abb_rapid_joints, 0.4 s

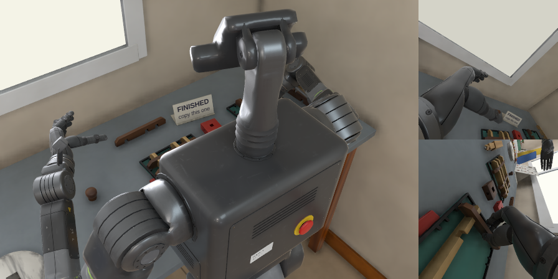R joints 33 45 -11 43 88 -82 -137, 487 -485 39, 47 2 -88, -9 100 -3, 7, tips 15 38 125, 22 61 125, 3 60 125, -10 40 66, -21 39 60. L joints 6 25 -10 117 -132 34 -121, 492 120 278, 35 -91 -22, -93 -33 -13, 96, tips 15 12 123, 21 -106 124, 4 -106 125, -13 -107 122, -28 -104 102. Torso joints 367. Base. Camera -380 368 1057, 58 -43 -69, -58 -81 2
T_ROB_R: MoveAbsJ [32.9,44.7,-10.6,43.2,88.0,-82.4,-137.2], vmax, fine, tool0;
T_ROB_R: g_MoveTo 7.2;
T_ROB_R: Set_thumb [14.9,38.4,124.9];
T_ROB_R: Set_index [21.9,61.0,124.7];
T_ROB_R: Set_middle [3.1,60.2,124.6];
T_ROB_R: Set_ring [-10.0,39.9,66.3];
T_ROB_R: Set_little [-21.4,39.3,59.8];
T_ROB_L: MoveAbsJ [6.4,25.4,-9.6,117.4,-132.0,33.6,-120.5], vmax, fine, tool0;
T_ROB_L: g_MoveTo 96.0;
T_ROB_L: Set_thumb [15.0,12.0,123.1];
T_ROB_L: Set_index [21.1,-105.7,124.2];
T_ROB_L: Set_middle [4.0,-106.2,125.3];
T_ROB_L: Set_ring [-12.6,-106.9,121.5];
T_ROB_L: Set_little [-28.2,-104.4,102.2];
Set_torso [367.1];
Set_base [0.0,0.0,0.0];

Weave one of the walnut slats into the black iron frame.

T_ROB_R: MoveAbsJ [33.2,44.1,-10.8,41.5,87.7,-82.0,-138.6], vmax, fine, tool0;
T_ROB_R: g_MoveTo 0.0;
T_ROB_R: Set_thumb [15.1,52.3,120.4];
T_ROB_R: Set_index [21.5,55.9,123.1];
T_ROB_R: Set_middle [3.7,54.0,122.1];
T_ROB_R: Set_ring [-10.1,40.4,66.1];
T_ROB_R: Set_little [-21.1,38.9,59.6];
Set_base [0.1,0.0,0.0];
